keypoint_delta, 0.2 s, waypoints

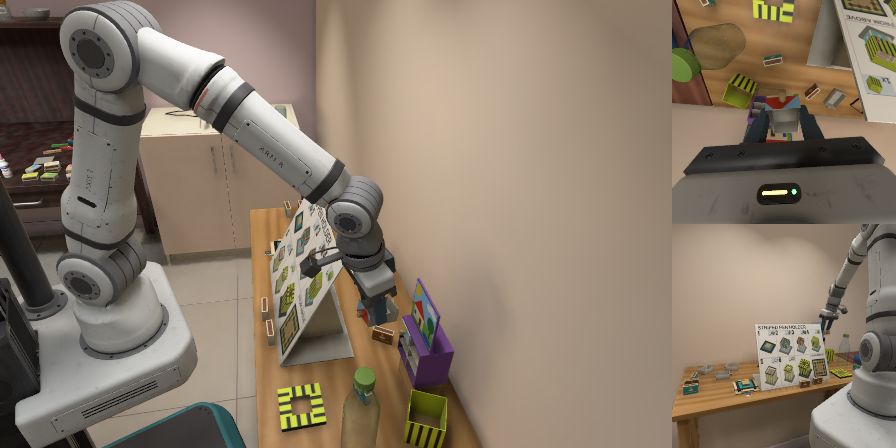R 81 519 527, 20 97 10, -39 -1 92, 41. Base. Camera 734, 2 55 84, 100 -3 0

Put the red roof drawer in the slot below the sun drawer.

R499547503491500494508501490 B500500500
